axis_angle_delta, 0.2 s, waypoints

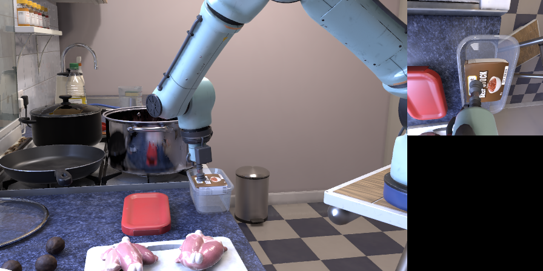R 503 -467 53, -10 3 -99, -94 32 10, 40. Camera 1119 221 363, -66 -72 -21, -74 67 1

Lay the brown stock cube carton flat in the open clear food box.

position: 1.5 0.0 3.7; rotation: 0.00 -0.97 0.26 0.8
